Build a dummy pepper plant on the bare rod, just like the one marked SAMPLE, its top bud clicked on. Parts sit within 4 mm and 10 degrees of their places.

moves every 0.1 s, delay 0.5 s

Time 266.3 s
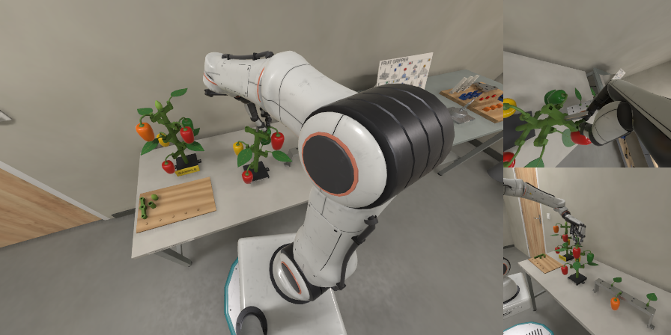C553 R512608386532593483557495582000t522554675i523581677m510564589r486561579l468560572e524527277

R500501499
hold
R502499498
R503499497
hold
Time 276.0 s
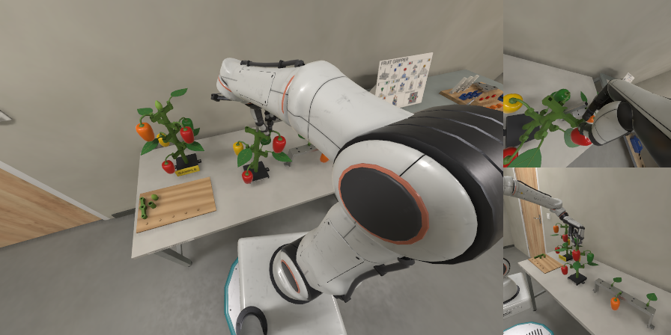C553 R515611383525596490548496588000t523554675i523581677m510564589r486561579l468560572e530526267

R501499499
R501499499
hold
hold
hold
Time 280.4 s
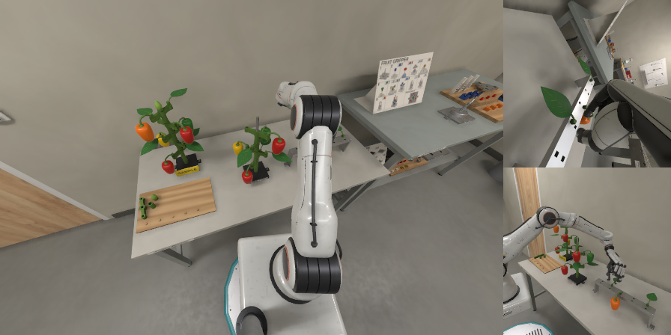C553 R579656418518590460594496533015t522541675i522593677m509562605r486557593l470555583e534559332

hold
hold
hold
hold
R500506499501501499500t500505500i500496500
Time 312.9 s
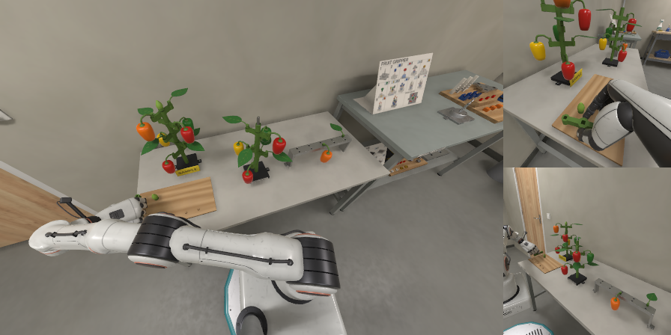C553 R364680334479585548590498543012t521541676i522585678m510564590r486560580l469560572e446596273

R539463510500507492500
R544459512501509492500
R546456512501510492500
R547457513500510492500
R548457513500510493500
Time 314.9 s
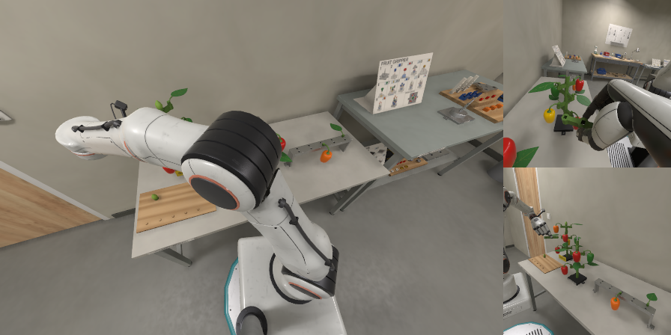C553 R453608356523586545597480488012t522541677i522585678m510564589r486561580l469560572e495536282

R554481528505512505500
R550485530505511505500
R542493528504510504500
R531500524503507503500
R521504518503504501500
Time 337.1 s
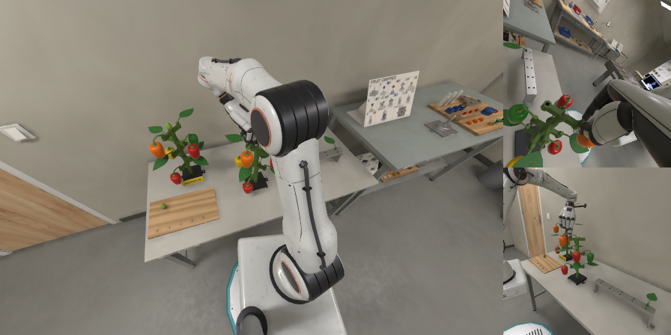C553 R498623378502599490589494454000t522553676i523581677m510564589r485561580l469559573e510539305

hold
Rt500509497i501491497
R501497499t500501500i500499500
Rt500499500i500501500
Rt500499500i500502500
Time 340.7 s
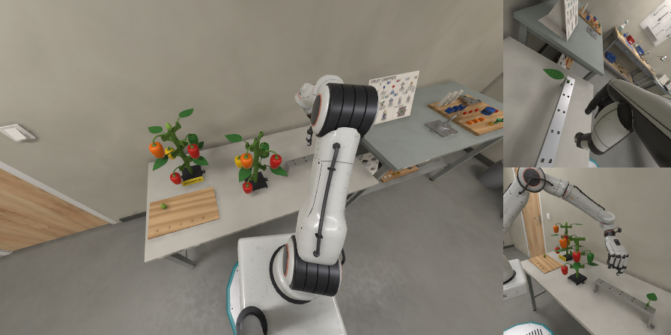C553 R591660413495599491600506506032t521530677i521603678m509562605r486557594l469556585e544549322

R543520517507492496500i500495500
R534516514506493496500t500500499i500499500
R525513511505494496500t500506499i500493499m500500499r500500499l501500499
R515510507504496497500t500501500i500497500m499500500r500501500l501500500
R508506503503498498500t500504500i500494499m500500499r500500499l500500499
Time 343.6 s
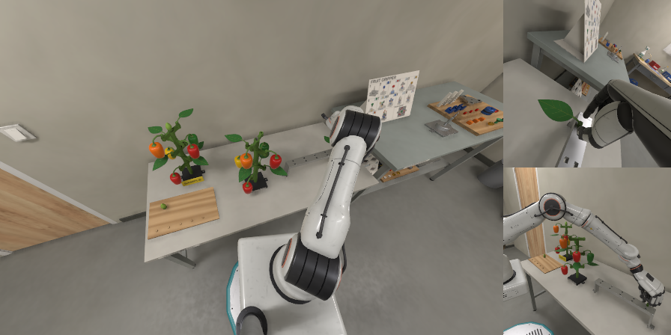C553 R633688434504600508595494531008t522546676i523588678m508562605r486557594l470556584e564573334

Rt502515495i502486495m500500496r500501496l501501497
R499498499t502515495i502485495m500500496r500501496l501501497
R499493499t502516495i501485495m501500496r500501496l500501497
R499488500m501500496r500501496l500501497
R499482500t502517494i501484494m501500496r499501496l500501497
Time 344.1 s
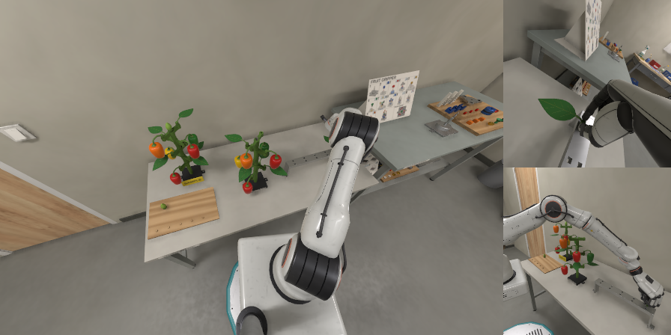C553 R634690435504600509595494531000t522553675i525581676m508562599r486557588l470556579e564574334

R499482499m500501496l500501497
R499484498i502483494m500501497r499502498
R500488499
R500493499
Rm500501499r500502499
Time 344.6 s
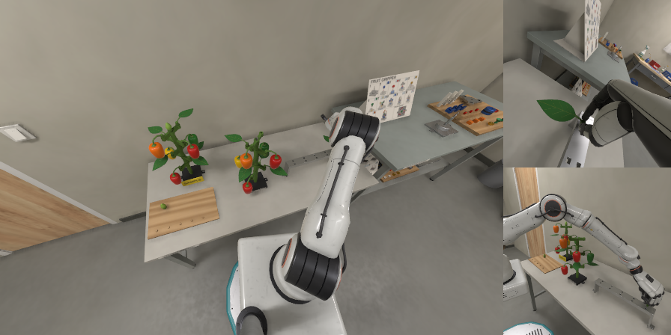C553 R633687435504600509595494531000t521553675i524581676m509562593r486558583l470558575e564571333

hold
hold
R494492498500501500500
R488485497499502500500
R475478495499503501500
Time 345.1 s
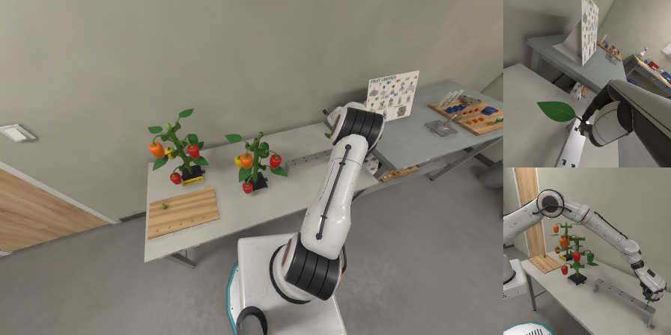C553 R633681435504600509595494531000t521554675i524581677m509563590r485560580l469559573e563569332

R464477492498505501500
R454475488497508501500
R446473486497510501500
R442471484497511500500
R442471483496512500500
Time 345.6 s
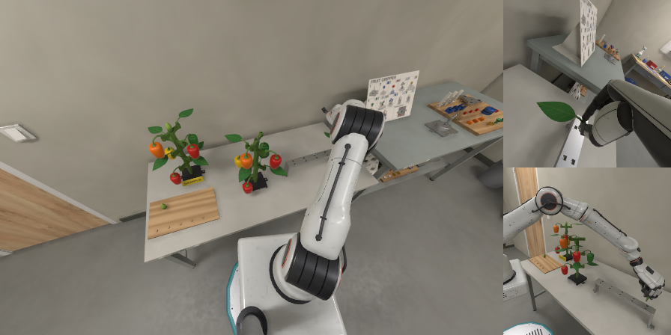C553 R628676434503600508596495529000t521554675i524581677m509564589r486561580l469559572e560565330

R443470483496513499500
R444469483497513498500
R444468483498513497500
R445468483498514497500
R445467483499514497500t504516495
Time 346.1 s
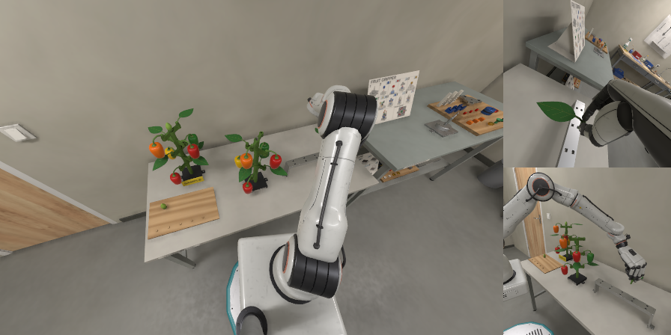C553 R600662427504600504599495510000t521554675i524581677m509564589r486561580l469559572e545553325

R445467483500513496500
R446467483500513496500
R446468484501513496500
R445470484501512497500
R443470483502511497500
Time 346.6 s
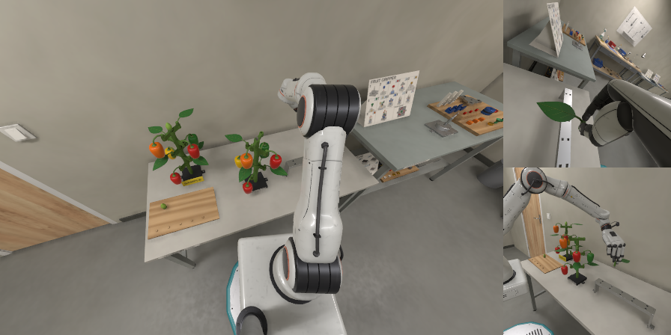C553 R568643417512599502598488483000t521553675i524581677m509564589r486561580l469559572e531547320

R444472482503510498500
R444474482503510499500
R446478482503508499500
R449482483503507499500
R457486484502505500500
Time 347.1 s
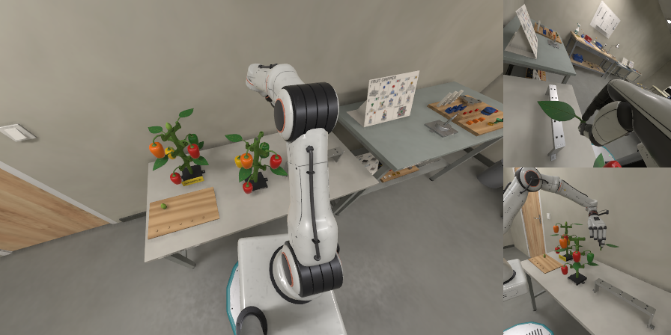C553 R542627409520598503591483463000t521553675i524580677m509564589r486561580l469559572e519545317

R466492486501504501500
R478498489501502501500
R486502492
R495501495
R499500497
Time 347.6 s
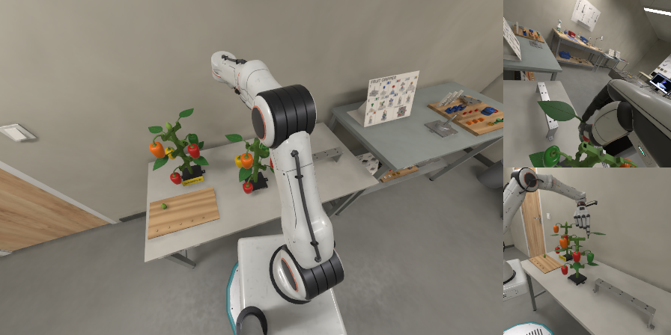C553 R514616401523597507585484450000t521553675i524580677m509564589r486561580l469559572e509546315

hold
hold
hold
hold
hold
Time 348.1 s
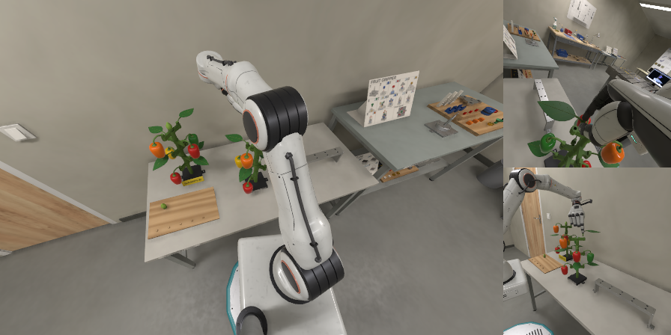C553 R507616398523597508584485448000t521553675i524580677m509564589r486561580l469559572e507546313

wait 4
R503499499
hold
hold
hold
R502500499
R503501500502500500500
R504501501
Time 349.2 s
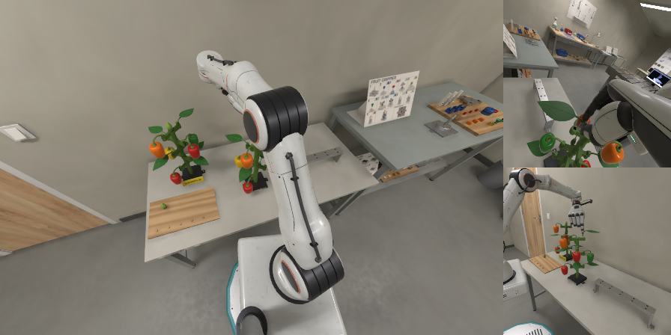C553 R507616398522597508584485448000t521553675i524580677m509564589r486561580l469559572e507546313

R504501501503499501500
R504502501
R504502500502499500500
R503503500
R501504500
R501504499
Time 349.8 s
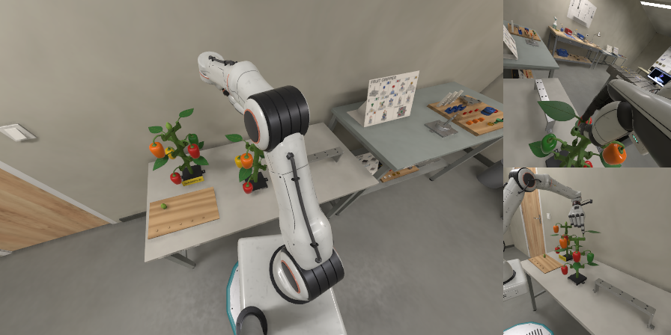C553 R508617399522597510585486448000t521553675i524580677m509564589r486561580l469559572e508545313

R501504499
R501503499
R502504499
R502504499
R501504499
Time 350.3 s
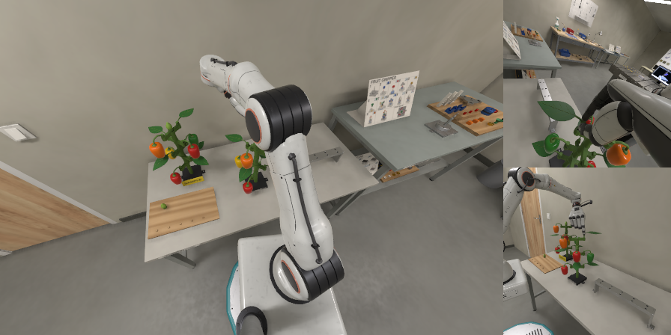C553 R509619399522597512585487449000t521553675i524580677m509564589r486561580l469559572e508545312

R501504499
R501504499
R501503499
hold
R501500499
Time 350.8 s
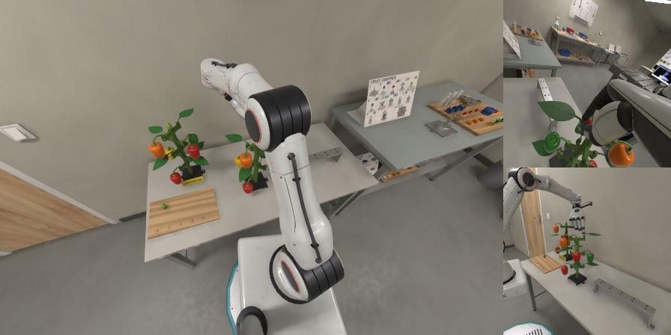C553 R509622399522597512585487449000t521553675i524580677m509564589r486561580l469559572e508545313

hold
hold
R502498499t502513496i502486495
Rt501505498i501495498
Rt500499500i500501500
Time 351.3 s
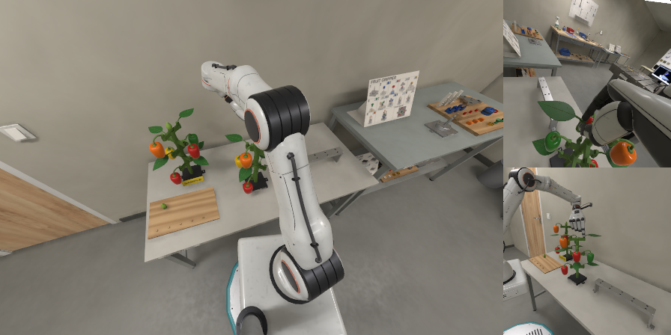C553 R509624399522597512585487449000t521553675i524580677m509564589r486561580l469559572e508545313

R501499499t500499500i500501500
Rt500498500i499502500
hold
Ri500501500
R502495500t501494500i500505500m500499502r500499501l500499501
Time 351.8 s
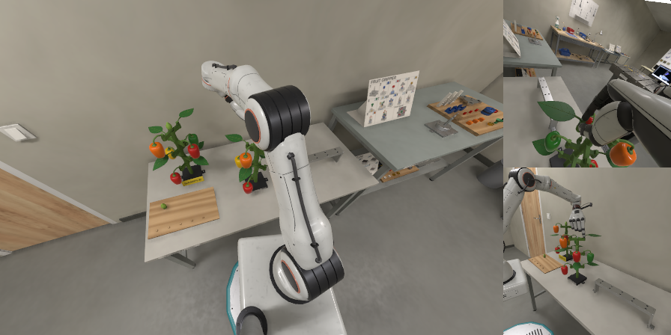C553 R509623399522597512585487449000t521552675i524581677m509564589r486561580l469559572e508545313

R502488502t500487501i499513501m500498507r500497504l501498505
R503483503t500482501i498519501m500499505r500495506l500498504
R504482504t500485501i499514501m500499510r500498509l501498508
R500484502500499500500m500500506r500499506
R492489495499498500500i500502500m500500508r500499504l501500504
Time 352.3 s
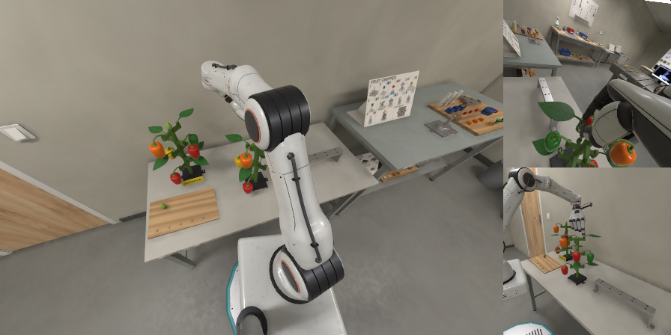C553 R509623400522597512585487449003t521549675i523584677m509564589r486561580l469559572e508545313

R481493486498495499500m500500506r500500503l501500502
R470496477498491498500m500500503r500500503l500500503
R461500469497487498500m500500502
R455505462495484497500r500500502
R453510459494482496500l501500501
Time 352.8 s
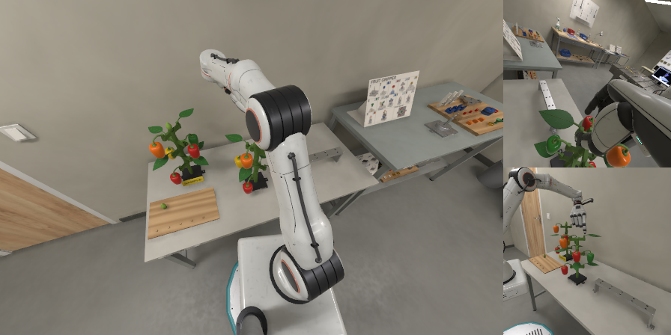C553 R508615400521597512586487450031t521530676i522602678m509562601r486557590l469556581e508545312

R453514459494480496500
R455519462494478496500
R455524464494476496500
R455529468494475497500
R454532473494475498500
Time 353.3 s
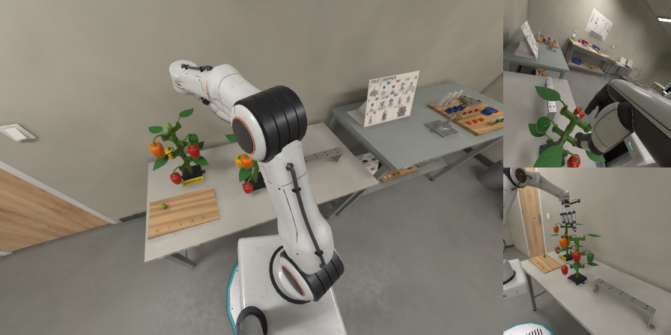C553 R487616384524597511595480475031t521530676i522603678m509562605r486557593l469556584e501540301

R453535477494475499500
R454536481495476500500
R454537484495477501500
R453538487495478502500
R454538489495480502500
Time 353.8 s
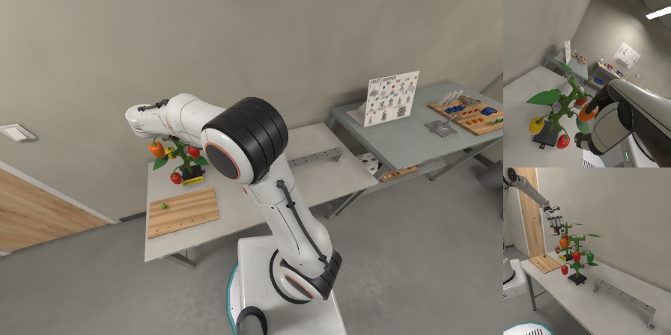C553 R461631367527596512593471521031t521530676i522603678m509562605r486557593l470556585e492541291

R453540489494481503500
R454540490495482504500
R454540490495483505500
R455540490495483506500
R455539491495484506500
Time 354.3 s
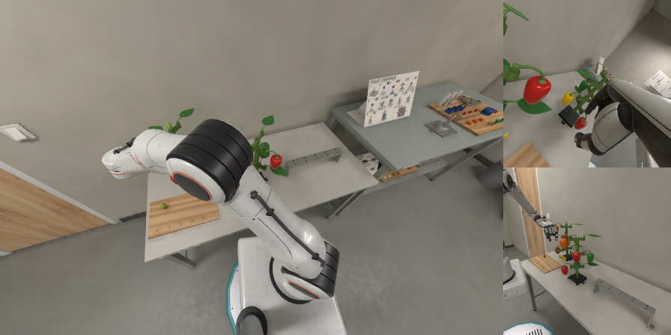C553 R435652359524596513576473560031t521530676i522603678m509562605r486557593l470556585e479548288

R455541490494484506500
R455542490494485506500
R457541490495486507500t500505500i500496500
R459538491496487507500
R465534493496489507500i500496500
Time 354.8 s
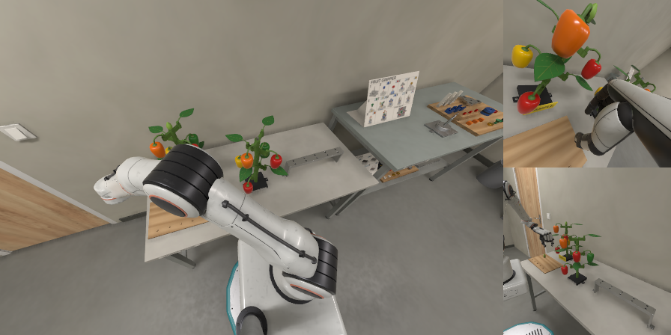C553 R409674353515598510554483582031t521530676i522603678m509562605r486557593l470556585e467559286

R472528495497492506500t500501500
R480522497498494505500t500508499i500492499m500500498r500501498l500500498
R488515499498496504500t500501500i500498500m499500500r500501500l500499500
R495508500499498503500t500509498i500491498m500500498r500500498l500500498
R499502502t499497501i499502501m500500502r500500501l500500501
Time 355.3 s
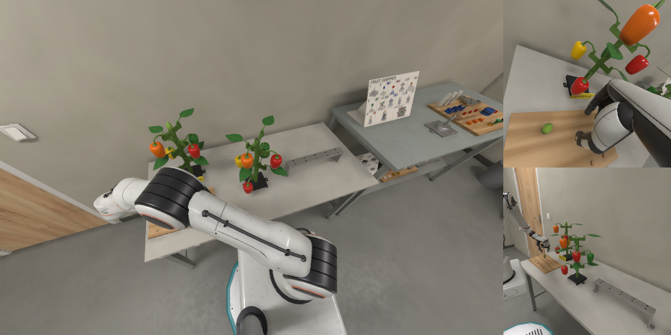C553 R386696347506600504533494594025t522534676i522599678m509562605r486557593l470556585e457574286

R500500501t500497501
R501499501500500501500r500500502
Rt500498500i500501500
hold
hold
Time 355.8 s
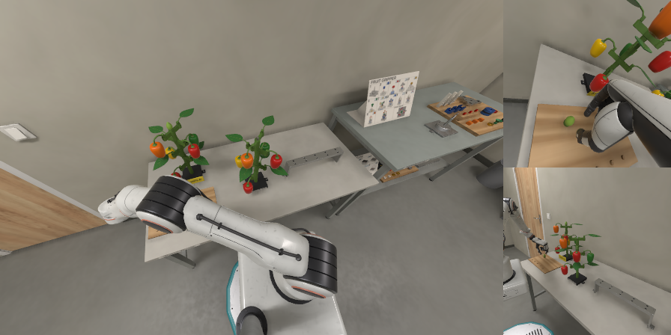C553 R379703346501600502527498596015t522541675i522593677m509562604r486557592l470556583e455579286

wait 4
R500499500
hold
R501499500
hold
hold
R495504502
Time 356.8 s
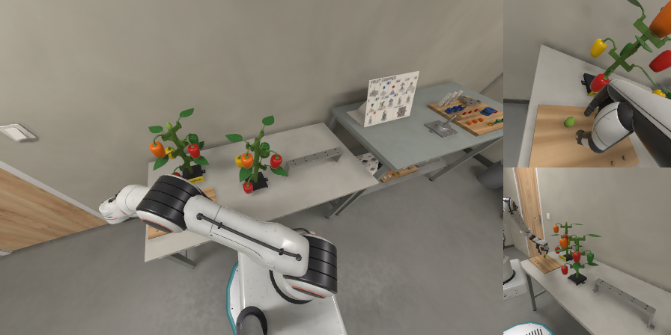C553 R379703346501600502527498596022t521536676i522597678m509562606r486557594l469556585e455579287

R490509503
R489513504
R490512503
R494512502
R499511500
R501506500
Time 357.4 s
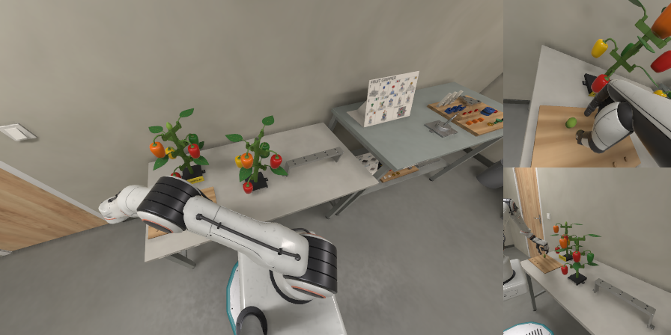C553 R377706347501600502527498596022t521536676i522597678m509562606r486557594l469556585e453583287

hold
hold
Rt500503500i500496500
Rt500505500i500494500
hold
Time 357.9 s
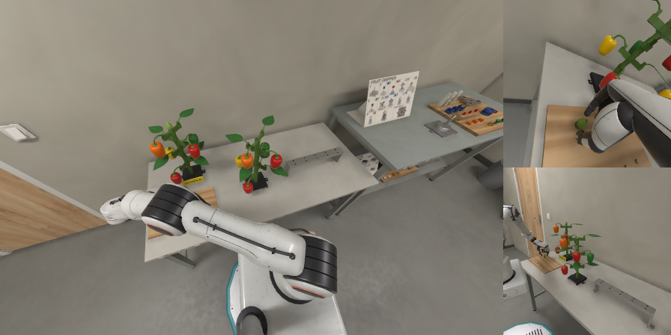C553 R374712348501600502527498596022t521536676i522597678m509562606r486557594l469556585e451590288

Rt500504500i500494500
Rt500504500i500494500
Rt500504500i500494500
Rt500504500i501493500
Rt500504500i500498499
Rt500504499i501494498m500500499r500500499l501500499
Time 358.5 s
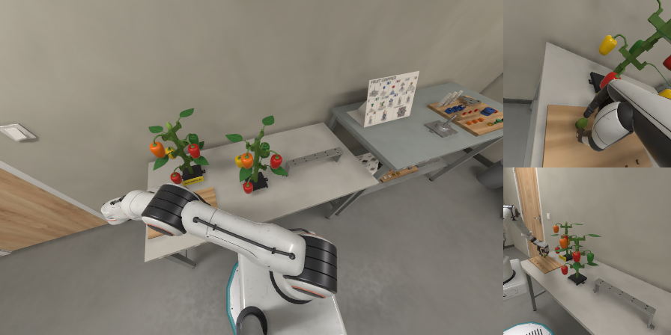C553 R374712348501600502527498596014t521541676i522591678m509562606r486557594l469556585e451590288

Rt500509497i501490496m500500496r500500496l501500496
Rt501513496i502486496m500499495
R501494499m500500495r500500496l501501496
R501489499t501513496i502486496m500500495r500500496l501501496
R501484500t501514496m500500495r500500496
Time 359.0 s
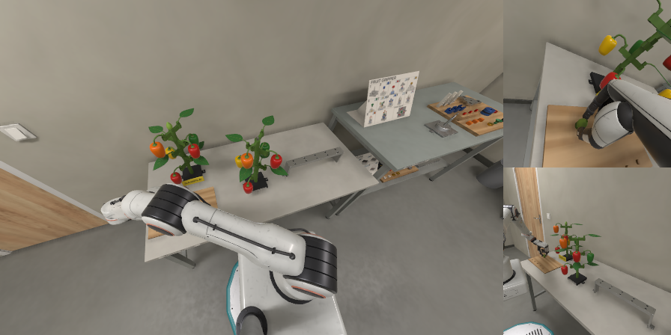C553 R374712348501600502527498596009t522544677i522586678m509562606r486557594l470556585e451589288

R501483500m500500496r500501496l500501497
R501485500m500500496r500501496l500501497
R501490499t502515496m500500496r499501496l500501497
R501495499m500500496r499501496l500501497
R501498500m500500496l500501497
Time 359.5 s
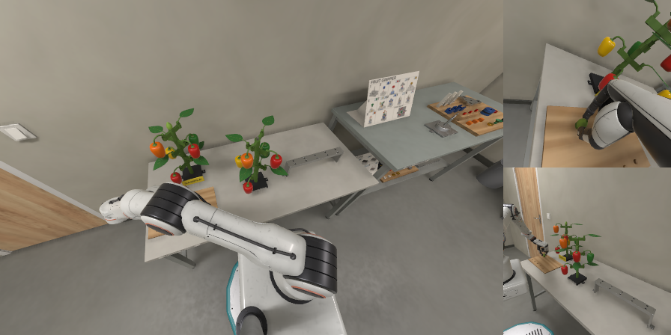C553 R374708348501600502527498596007t521544676i522584678m509562598r486557587l470557578e452587288

hold
Rm500501497r500502498
R501498499
R503492497500499499500
R505483494
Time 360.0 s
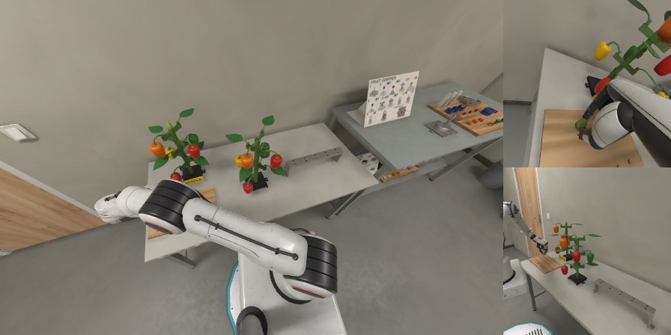C553 R374704348501600502527498596007t521545676i522584678m510562592r486558581l469559574e453584287

R509472489499498497500
R514464486498497495500
R520456485498497494500
R526449486498496494500
R530446488497496494500
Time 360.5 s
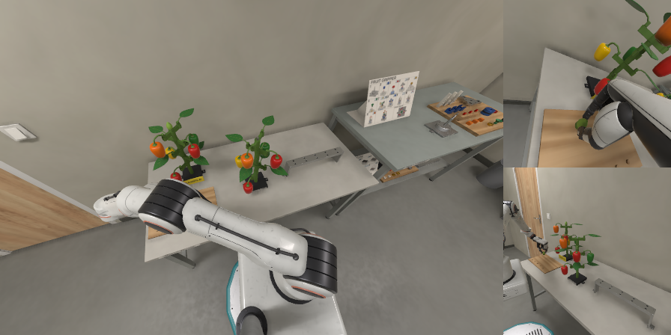C553 R375701347502600502526498597008t521545676i522584678m510563589r486560580l469559572e454581287

R533446491497497494500
R536448495497498494500
R537450499498498495500
R541451502498499495500
R542453504498500496500
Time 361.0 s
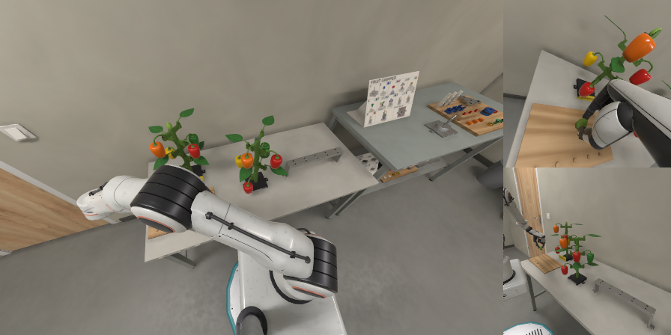C553 R386677340510599499519499598008t522545676i522584678m510563589r486560580l469559572e464561282

R543456506497500497500
R546457509
R548459511498501498500
R548461512
R550463514499502499500
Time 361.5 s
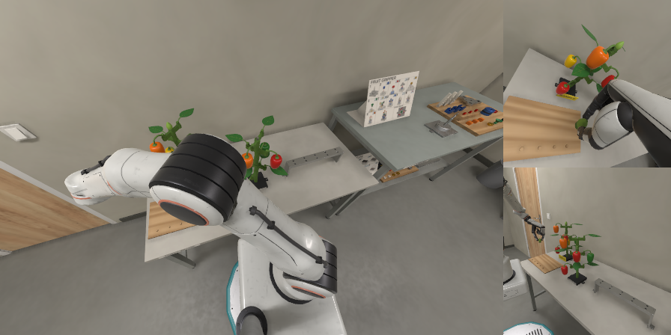C553 R407651339517599496516501599008t522545676i522584678m510563589r486560580l469559572e484541279

R551466515499503499500
R553469517500503500500
R554470518501503501500
R555473519501504501500
R556475521501505501500
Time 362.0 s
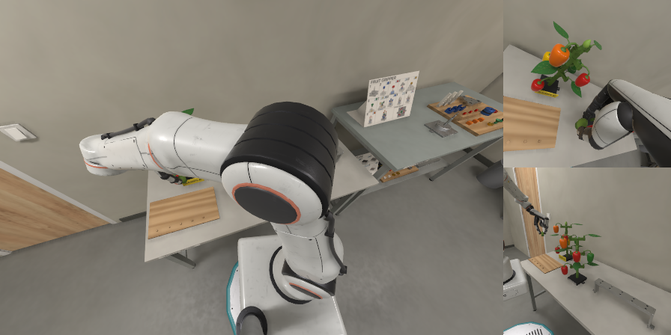C553 R432629344517598493517504599008t522545676i522584678m510563589r486560580l469559572e509529274

R556478523502506501500
R555480524503506502500
R557483527504507502500
R556486528504507502500
R556490532504508502500
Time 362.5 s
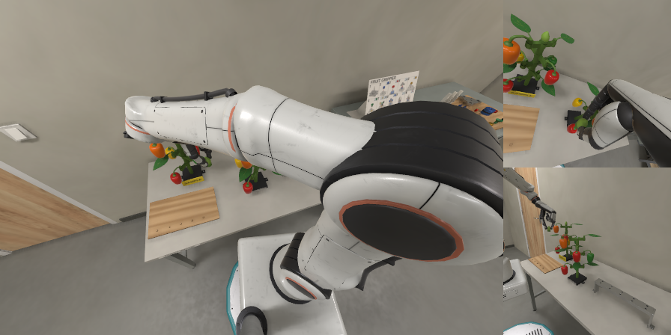C553 R460615353513599492523505597008t522545676i522584678m510563589r486560580l469559572e530526265

R553495533504508502500
R549502535504508502500
R542508534504507502500
R530513529503506502500
R520515524502504501500
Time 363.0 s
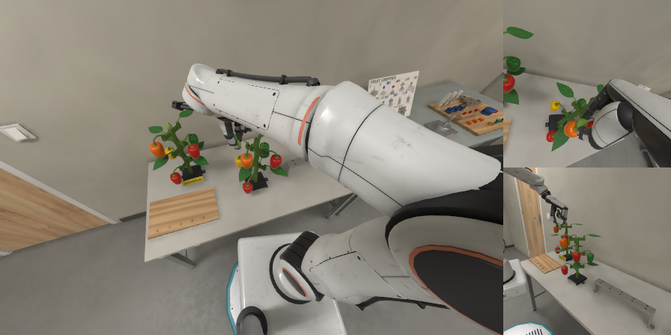C553 R489607368506600496534502594008t522545676i522584678m510563589r486560580l469559572e538526255

R511514517502503500500
R504511510
R501505504
hold
R501499500
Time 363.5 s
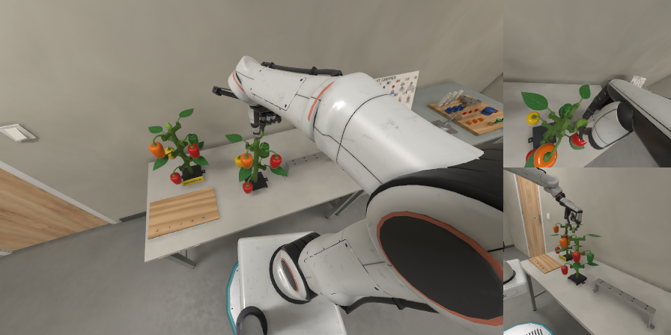C553 R508611384500600499544501590008t522545676i522584678m510563589r486560580l469559572e534526259

hold
hold
hold
hold
hold
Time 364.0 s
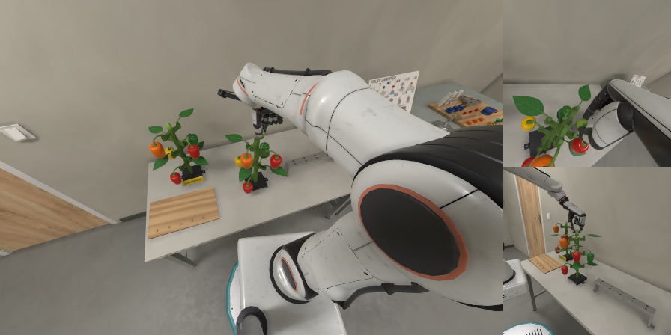C553 R509614387501600500546500589008t522545676i522584678m510563589r486560580l469559572e533526261

hold
R500500500
R498500501
R497500501
R496499501
R496500502
R496500502
R497500502
R497500501
R496500501
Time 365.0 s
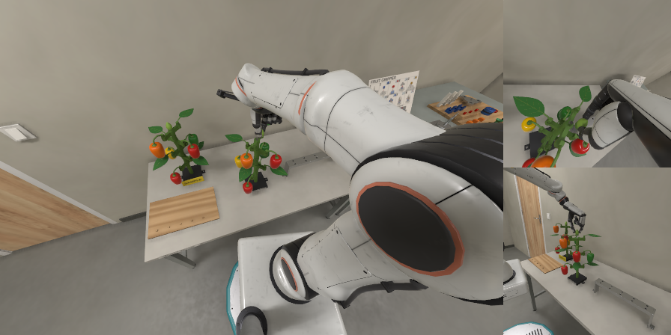C553 R508615387501600500546499589008t522545676i522584678m510563589r486560580l469559572e532526262

R496500502
R497501501
R498503501
R499504500
R501504500
